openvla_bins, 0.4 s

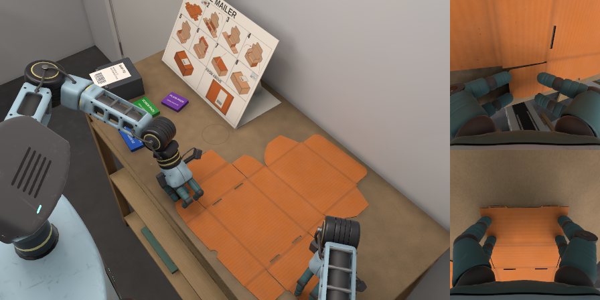R 228 308 1045, 1 64 77, -76 51 -41, 103, tips 19 -60 131, 19 59 131, -19 62 130, -19 -59 130. L -100 142 1190, 27 82 51, 60 27 -75, 33, tips 19 23 109, 19 -26 110, -19 -26 110, -19 23 109. Base. Camera 1018, 0 -64 -77

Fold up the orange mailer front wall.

128 128 128 128 128 128 199 128 130 128 128 127 128 128 126 128 128 129 128 133 116 104 86 156 105 66 128 128 128 128 129 127 128 129 128 128 128 128 128 128 128
